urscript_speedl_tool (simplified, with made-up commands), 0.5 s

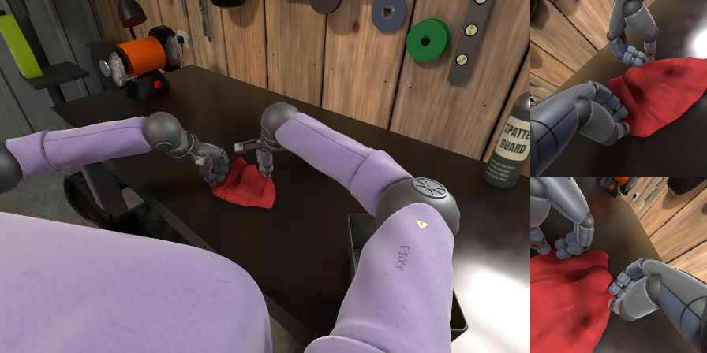R -16 445 628, -1 100 1, -14 -2 99, 6, tips 17 31 105, 26 52 106, 7 52 106. L -141 457 617, 1 100 2, -49 2 -87, 7, tips 17 -30 105, 26 -52 106, 7 -52 106. Camera 1382, -3 59 80, 100 4 0

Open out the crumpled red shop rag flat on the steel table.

right: speedl(in_tool([0.000, 0.001, 0.032, 0.00, 0.00, 0.00]), a=5)
right: rq_move(223)
right: set_thumb([0.000, 0.000, 0.000])
right: set_index([0.000, 0.000, 0.000])
right: set_middle([0.000, 0.000, 0.000])
left: speedl(in_tool([-0.001, 0.000, 0.004, 0.00, 0.00, 0.00]), a=5)
left: rq_move(225)
left: set_thumb([0.000, 0.000, 0.000])
left: set_index([0.000, 0.000, 0.000])
left: set_middle([0.000, 0.000, 0.000])
